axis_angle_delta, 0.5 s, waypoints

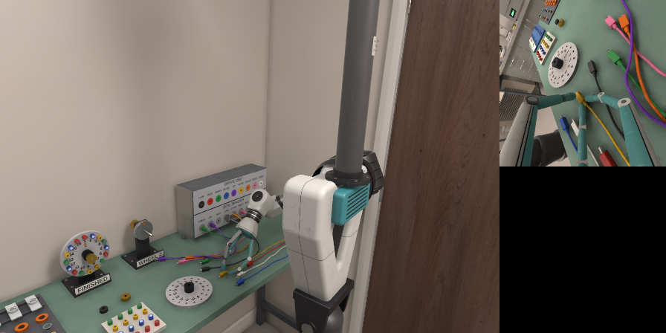R 430 -124 14, -6 74 -67, 5 -67 -74, 19, tips 0 -22 199, 11 5 199, -11 5 199. Base. Camera -272 614 716, 61 -74 -29, -77 -64 2

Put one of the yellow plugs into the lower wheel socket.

position: 0.0 0.0 -0.1; gripper: 0.0; thumb: 0.0 0.0 -0.1; index: -1.0 -0.2 -0.1; middle: 1.2 -0.2 -0.1
base: 0.0 0.0 0.0
